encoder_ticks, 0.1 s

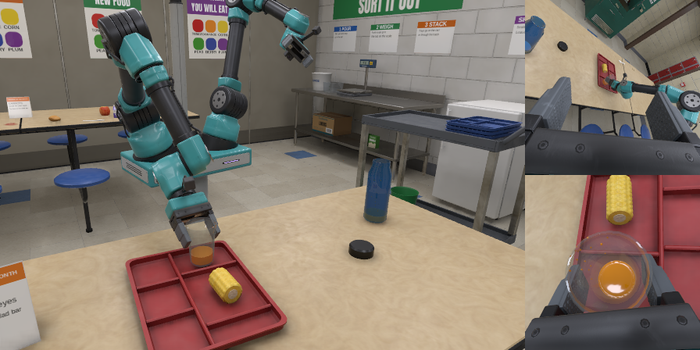R joints 9 46 107 15 -27 147, 697 -357 75, 77 -3 -64, -4 -100 0, 67. L joints 9 -17 129 78 37 109, 399 251 489, 79 -58 -22, -33 -69 64, 94. Camera 1398 -766 500, -72 62 -32, 65 76 2
2156,2566,3270,2219,1735,3716,67,2150,1853,3510,2939,2464,3294,94

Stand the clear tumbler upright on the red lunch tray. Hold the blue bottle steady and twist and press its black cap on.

2157,2572,3270,2212,1730,3720,57,2150,1853,3510,2939,2464,3294,94
